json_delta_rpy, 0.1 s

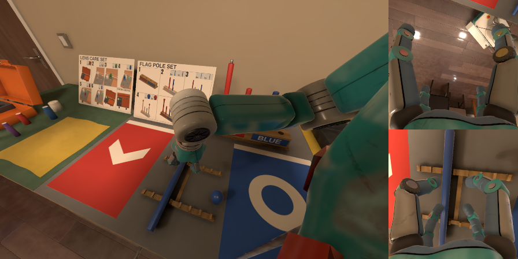R 344 -213 916, 32 -18 -93, -92 18 -35, 52, tips 0 -33 123, 33 0 124, 0 32 123, -32 0 123. L 490 224 1272, 0 0 -100, 0 -100 0, 126, tips 0 73 123, 73 0 123, 0 -73 123, -73 0 123. Base. Head -42 39. Camera 140 -57 1234, 58 -52 -63, -67 -74 0

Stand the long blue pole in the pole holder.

{"right": {"position": {"x": -2.2, "y": 15.7, "z": -4.4}, "rotation": {"roll": 4.0, "pitch": 2.6, "yaw": -0.7}}}
